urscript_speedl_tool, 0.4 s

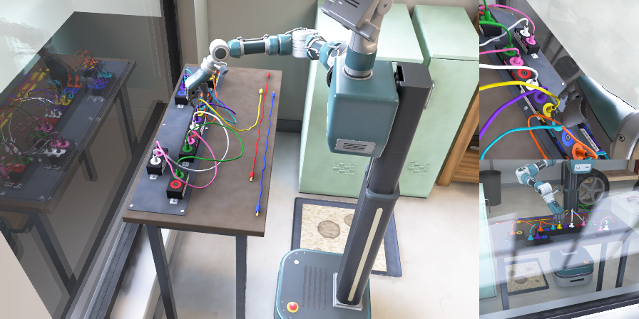R -158 1030 1404, 3 100 -8, -94 0 -35, 9, tips 15 29 125, 15 63 126, 7 44 72, -10 40 65, -21 39 60. Base. Camera 1120, 0 69 73, 100 0 0

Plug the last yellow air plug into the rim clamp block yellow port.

speedl(in_tool([0.007, 0.000, -0.134, 0.08, -0.08, 0.03]), a=5)
rq_move(231)
set_thumb([0.000, 0.000, 0.000])
set_index([0.000, 0.000, 0.000])
set_middle([0.000, 0.000, 0.000])
set_ring([0.001, -0.001, 0.002])
set_little([0.000, 0.000, 0.000])
set_base([0.000, 0.000, 0.000])
